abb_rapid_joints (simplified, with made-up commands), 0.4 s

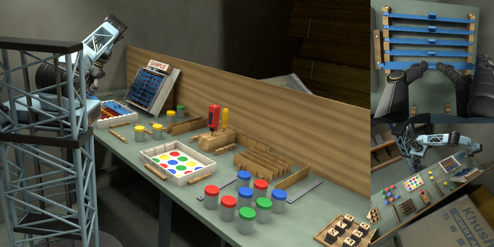R joints 11 67 41 65 -19 66 -26, 848 216 77, -21 31 -93, 70 71 8, 18, tips 0 -22 176, 30 109 170, 0 19 178, -30 103 172. Torso joints 564. Base. Camera -1079 -597 672, 93 7 -37, 10 -99 6
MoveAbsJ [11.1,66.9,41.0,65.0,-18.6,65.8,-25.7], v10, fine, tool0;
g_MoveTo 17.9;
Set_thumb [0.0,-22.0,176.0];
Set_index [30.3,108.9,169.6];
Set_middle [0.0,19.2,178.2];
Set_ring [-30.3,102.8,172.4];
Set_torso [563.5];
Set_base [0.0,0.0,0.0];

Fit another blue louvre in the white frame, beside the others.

MoveAbsJ [17.2,59.3,42.2,76.0,-16.8,63.9,-26.3], v200, fine, tool0;
g_MoveTo 3.3;
Set_thumb [0.0,-16.8,174.4];
Set_index [30.3,106.4,170.7];
Set_middle [0.0,10.2,175.2];
Set_ring [-30.3,101.0,173.1];
